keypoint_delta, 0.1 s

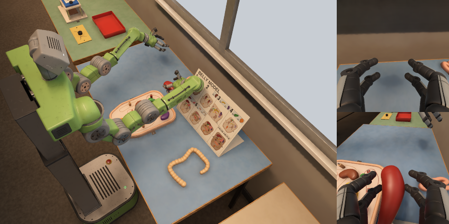R 14 1187 1119, -51 64 57, 75 0 66, 71, tips 18 -44 147, 18 43 147, -18 33 148, -18 -32 148. L -38 1175 1498, 74 59 34, 41 0 -91, 66, tips 18 41 147, 18 -41 147, -18 -38 147, -18 37 147. Base. Camera 1316, 0 79 61, 100 0 0

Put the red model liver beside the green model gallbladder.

R500499499t500500500i500500500m500486497r500514497 L500499499498501504502501496i500500500m500500500r500500500 B499497498
